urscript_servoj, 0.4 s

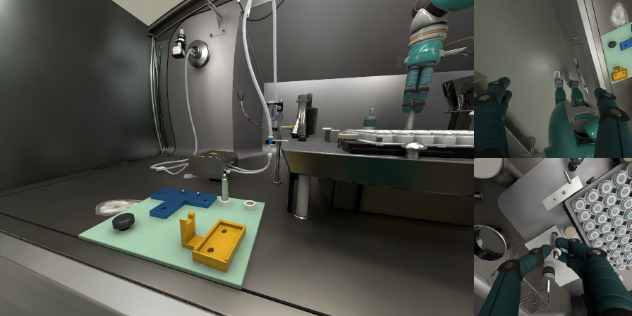R joints 85 134 -79 79 -70 100 58, 154 -704 1137, -1 0 -100, 3 100 0, 5, tips 0 -11 145, 12 12 146, -12 10 146. L joints 115 65 -60 94 -62 115 -26, 397 189 1248, 0 0 -100, 0 -100 0, 126, tips 0 75 145, 12 -74 147, -12 -74 147. Torso joints 482. Base. Head -45 12. Camera 174 -66 1091, 69 -69 -21, -71 -71 0
servoj([1.4829, 2.3322, -1.3870, 1.3746, -1.2246, 1.7491, 1.0180]) # right
rq_move(246) # right
set_thumb([0.000, -0.011, 0.145]) # right
set_index([0.012, 0.012, 0.146]) # right
set_middle([-0.012, 0.010, 0.146]) # right
servoj([2.0004, 1.1386, -1.0464, 1.6472, -1.0812, 2.0128, -0.4549]) # left
rq_move(0) # left
set_thumb([0.000, 0.075, 0.145]) # left
set_index([0.012, -0.074, 0.147]) # left
set_middle([-0.012, -0.074, 0.147]) # left
set_torso([0.482])
set_base([0.000, 0.000, 0.0000])
set_head([-0.7851, 0.2077])

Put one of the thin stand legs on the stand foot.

servoj([1.4840, 2.3197, -1.4062, 1.3492, -1.2068, 1.7498, 1.0035]) # right
rq_move(255) # right
set_thumb([0.000, -0.003, 0.141]) # right
set_index([0.012, 0.004, 0.143]) # right
set_middle([-0.012, 0.005, 0.143]) # right
servoj([2.0006, 1.1377, -1.0467, 1.6466, -1.0816, 2.0128, -0.4549]) # left
set_base([0.000, 0.000, -0.0001])
